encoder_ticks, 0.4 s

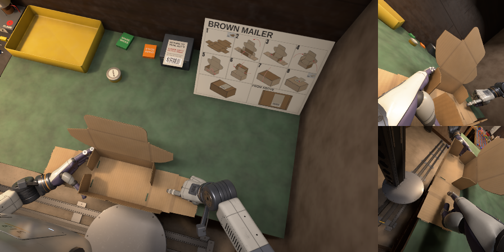R joints -4 68 -40 113 66 -48 -51, 286 -308 913, -4 -26 -97, 13 96 -26, 0, tips 27 83 87, 27 144 97, 5 41 64, -10 38 59, -21 37 54. L joints -28 20 -19 87 139 -44 -55, 274 55 931, 0 -100 -8, -100 0 -2, 96, tips -8 28 110, 26 -138 102, 5 -143 112, -16 -136 107, -31 -125 84. Torso joints 925. Base. Camera 208 -292 1871, 32 7 -94, 25 -97 1
2001,2817,1590,3337,2803,1502,1462,0,27,83,87,27,144,97,5,41,64,-10,38,59,-21,37,54,1731,2275,1834,3038,3633,1546,1426,96,-8,28,110,26,-138,102,5,-143,112,-16,-136,107,-31,-125,84,925,0,0,2048

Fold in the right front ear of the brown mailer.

1844,2911,1581,3424,2686,1651,1581,0,27,83,87,27,144,97,5,41,64,-10,38,59,-21,37,54,1740,2269,1832,3015,3643,1530,1432,96,-9,26,111,26,-135,106,5,-142,112,-16,-135,107,-34,-124,84,925,0,0,2048
